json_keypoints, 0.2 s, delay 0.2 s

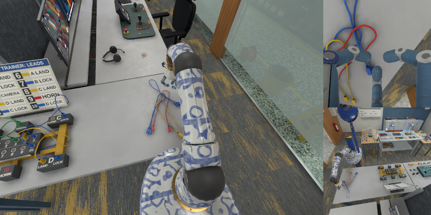R 655 -81 880, -1 1 -100, -14 -99 0, 23, tips 0 -19 133, 17 10 133, -17 10 133. Base. Camera 11 134 1585, 56 -13 -81, -23 -97 0
{"arm": {"points": [655.7, -81.2, 1000.1, 657.9, -59.2, 880.2, 651.8, -102.0, 880.0], "thumb": [0.0, -19.4, 133.0], "index": [16.8, 10.1, 132.5], "middle": [-17.1, 9.9, 132.5]}, "base": [0.0, 0.0, 0.000]}

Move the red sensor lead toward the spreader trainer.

{"arm": {"points": [654.9, -78.4, 965.4, 657.7, -56.3, 845.6, 651.6, -99.1, 845.3], "thumb": [0.0, -19.4, 133.1], "index": [17.1, 10.2, 132.7], "middle": [-17.4, 9.9, 132.7]}, "base": [0.0, -0.1, 0.000]}
